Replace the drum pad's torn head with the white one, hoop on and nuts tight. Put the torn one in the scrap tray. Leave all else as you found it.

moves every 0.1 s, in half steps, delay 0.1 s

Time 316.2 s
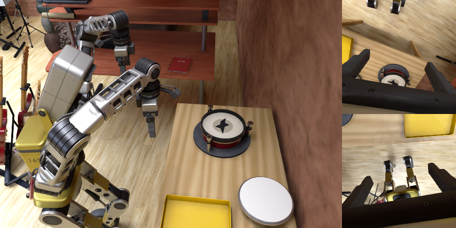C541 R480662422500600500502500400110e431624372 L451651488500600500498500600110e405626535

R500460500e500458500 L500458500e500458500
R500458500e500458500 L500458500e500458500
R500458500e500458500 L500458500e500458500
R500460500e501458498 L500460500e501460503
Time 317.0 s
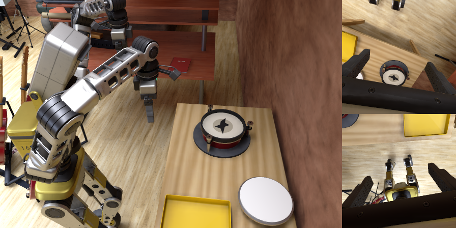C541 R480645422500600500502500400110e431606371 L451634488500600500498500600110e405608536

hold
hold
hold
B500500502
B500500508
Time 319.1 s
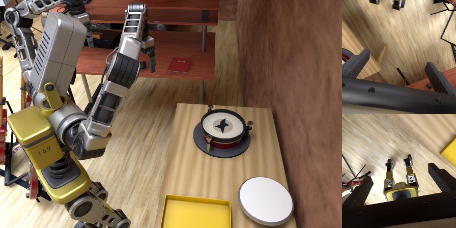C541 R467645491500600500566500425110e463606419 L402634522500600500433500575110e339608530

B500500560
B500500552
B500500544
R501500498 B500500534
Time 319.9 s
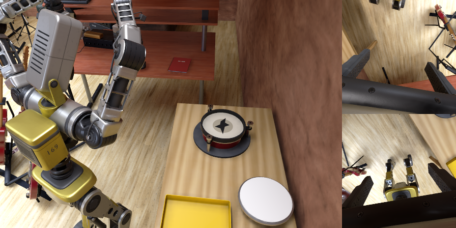C541 R453645510500600500582500443110e466606441 L382634525500600500418500557110e317608516

B517500499
L502500504 B529500499
B538500499
B547500500
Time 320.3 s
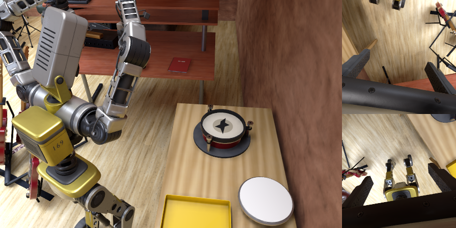C541 R458645516500600500582500443110e469606445 L387634532500600500418500557110e321608522

R502500501 B554500500
B560500500
B564500499
B567500499
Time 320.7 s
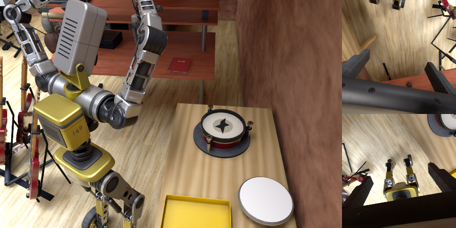C541 R472645536500600500582500443110e482606464 L401634551500600500418500557110e334608540

B569500499
B569500499
B567500499
B563500499
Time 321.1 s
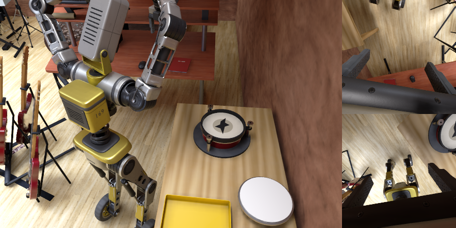C541 R489645560500600500582500442110e499606488 L419634576500600500418500558110e351608564

B558500500
B551500500
B544500500
B536500499
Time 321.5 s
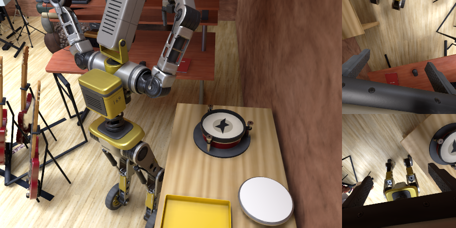C541 R503645580500600500582500442110e514606508 L433634596500600500418500558110e366608585

B526500499
B516500500
B506500500
B500500496
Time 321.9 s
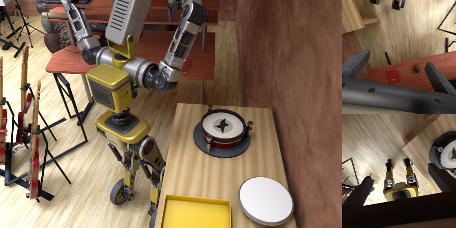C541 R509645588500600500582500442110e521606518 L439634604500600500418500558110e373608595

B499500489
B500500481
B500500473
R503500499 B500500466
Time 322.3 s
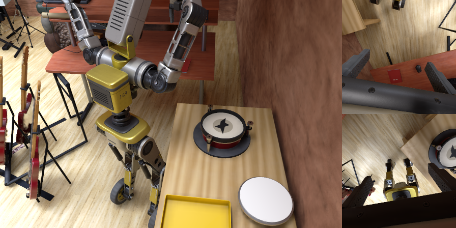C541 R511645585500600500579500439110e521606515 L442634603500600500421500561110e375608597

L501500498 B501500459
B501500452
B500500446
B500500441
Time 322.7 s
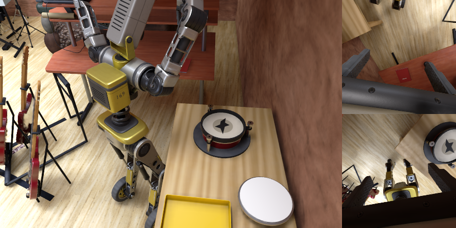C541 R520645574500600500571500429110e520606505 L453634602500600500429500571110e385608604

B500500435
B500500430
B500500426
R501500498 B500500423
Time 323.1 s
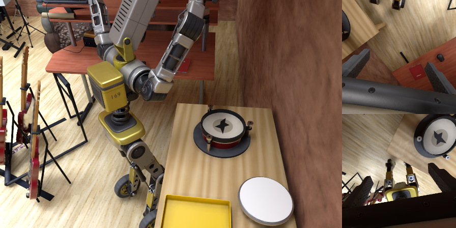C541 R529645557500600500555500417110e516606489 L469634597500600500445500583110e402608612

B500500420
B500500418
B500500416
B500500415
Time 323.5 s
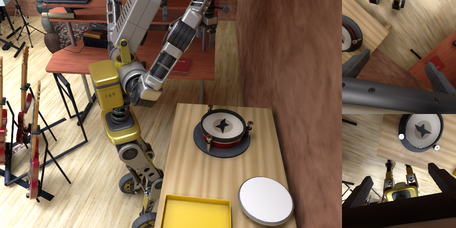C541 R536645533500600500534500406110e507606471 L487634587500600500466500594110e425608617

B500500415
B500500416
B500500417
L500500500 B500500419
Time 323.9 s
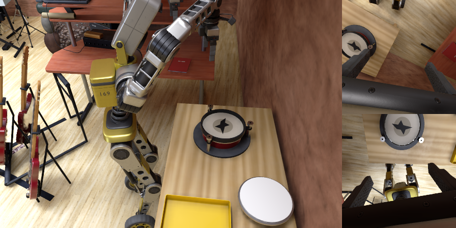C541 R536645507500600500509500400110e493606455 L502634571500600500491500600110e451608616

B500500422
B500500425
B500500429
B500500434
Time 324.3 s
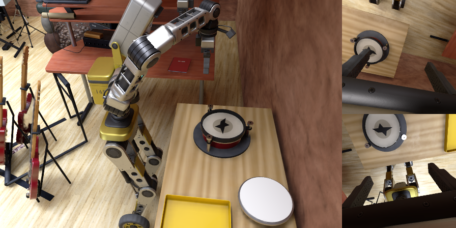C541 R531645484500600500486500401110e476606443 L513634555500600500514500599110e473608610

B500500439
B500500444
B500500450
B500500457
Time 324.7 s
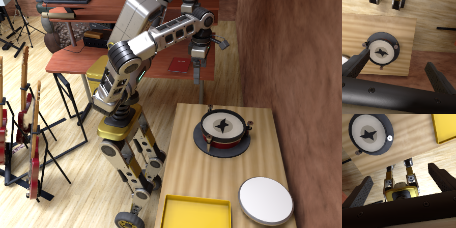C541 R523645468500600500469500405110e462606437 L518634540500600500531500595110e490608602

R501500503 B500500464
B500500471
B500500478
B500500486
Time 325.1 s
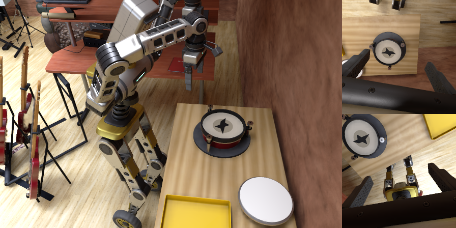C541 R518645460500600500459500409110e453606435 L520634532500600500541500591110e499608595

L501500503 B500500494
R502500501
hold
hold
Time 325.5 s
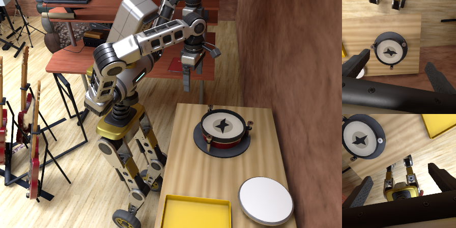C541 R517645458500600500457500410110e451606434 L520634531500600500543500591110e501608594

hold
R500500500
R502502504503502499500
R505504510506504499500
R507508519510506499500
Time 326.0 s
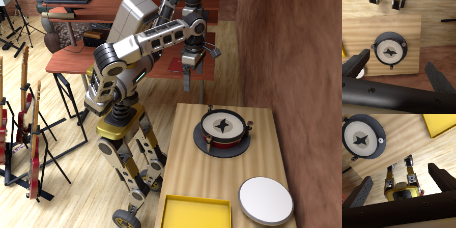C541 R517645459500600501457501410110e451606434 L520634531500600500542500591110e501608594

R509512527516508498500
R512514536521512497500
R516514546525516497500
R516512556531520501500e515518481
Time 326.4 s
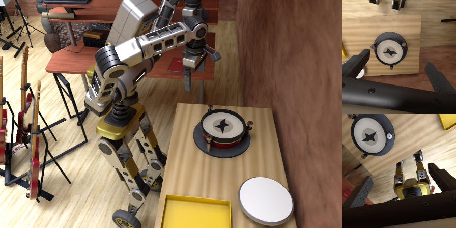C541 R520648466502599514450513414110e452607433 L520634531500600500542500591110e501608594

R516510563537524502500e518522476
R516506567542528505500e516522475
R514498574547532509500e516524475
R516490579552536515500e517528473
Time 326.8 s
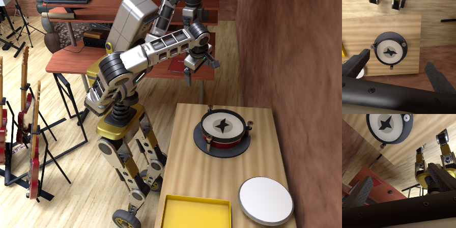C541 R523650479505592540435533432110e455611429 L520634531500600500543500591110e501608594

R516480579555540521500e518530471
R514470578560542529500e518534469
R514458574564544537500e517538466
R515448565568546546500e517540466
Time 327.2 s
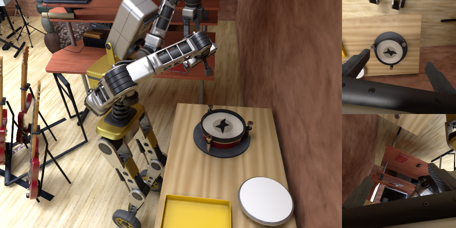C541 R526643498508565576410538477110e460619421 L520634531500600500543500591110e501608594

R519436552571546556500e516544465
R523428538575546565500e513548465
R531422522578544574500e513550465
R538418503582540584500e512552467
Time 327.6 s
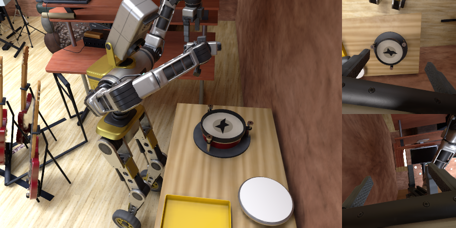C541 R531631507516528595401500516110e463626416 L520634531500600500542500591110e501608594

R548420481586538591500e509554468
R557430463589534598500e506556468
R564446446590530601500e506554473
R569470437586528599500
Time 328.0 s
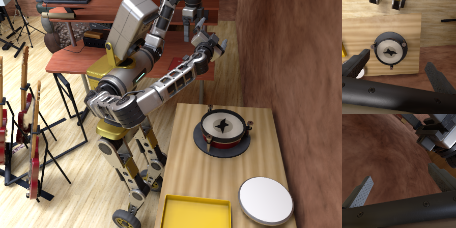C541 R541615502538485591434426515110e465637409 L520634531500600500543500591110e501608594

R568498435579528596500
R563524439570528590500
R555550448559528586500
R544574457547526585500e503524492
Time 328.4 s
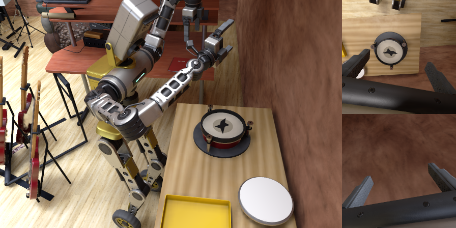C541 R555616489570478568496404472110e465646405 L520634531500600500542500591110e501608594

R528594468537526583500e502518494
R511612479526524581500e504514498
R497624486519522581500e508510503
R483634494512520584500e513510506
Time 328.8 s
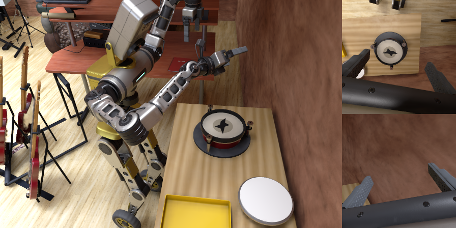C541 R560637483585512551542427446110e465651404 L520634531500600500543500591110e501608594

R472640496511520586500e518514509
R466648494511524586500e523518512
R465654492510532587500e532522521
R467656488510542587500e537532524
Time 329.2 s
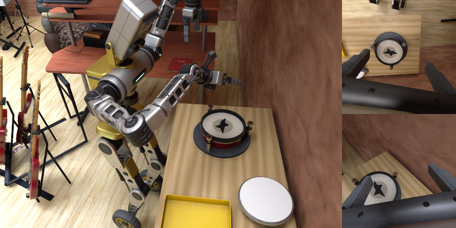C541 R554668481570558541565469431110e469654405 L520634531500600500543500591110e501608594

R471650486511550583500e541542529
R477636488507554571500e542542534
R482620488501554560500e540538538
R485606490498552551500e536536537
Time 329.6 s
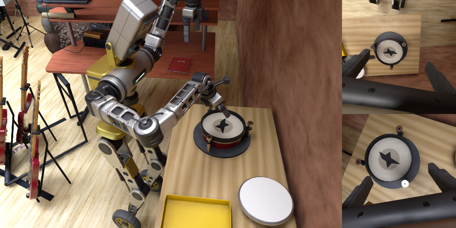C541 R548698479540588525542507409110e477662412 L520634531500600500542500591110e501608594

R484592492496548543500e530538534
R484582495494544534500e526538533
R484572495493540529500e523536531
R484564495491536525500
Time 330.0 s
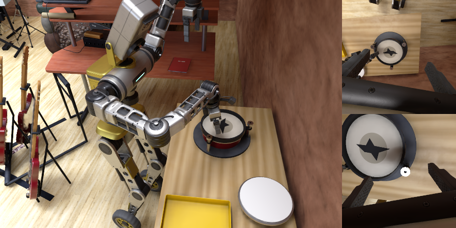C541 R545718477517598512505511401110e484670419 L520634531500600500543500590110e501608594

R485554497491532521500
R487542499492528516500
R488534500491522513500
R491526499493516510500e506516513
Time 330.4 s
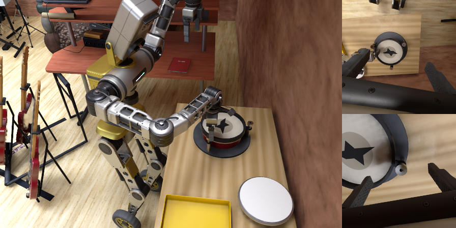C541 R541728477504600503481504402110e487675424 L520634531500600500543500591110e501608594

R493520500496512507500e503518509
R496510500498506503500
R497504501499502502500
hold
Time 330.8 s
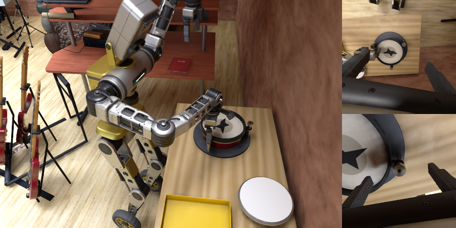C541 R540732477500600500474500403110e488678426 L520634531500600500542500591110e501608594

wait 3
L503500502497498501500
L508500505494496501500
L513500509492492502500
L520498513487488501500e496510524
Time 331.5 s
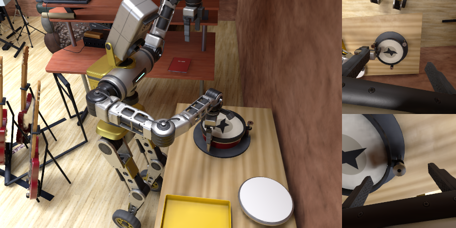C541 R540732477500600500474500403110e488678426 L521634531500600498541502591110e501609595

L527498517482486502500e494514532
R500500500 L533500523479484503500e495522537
L539502528475480505500e496528543
L546502532471476505500e497534548
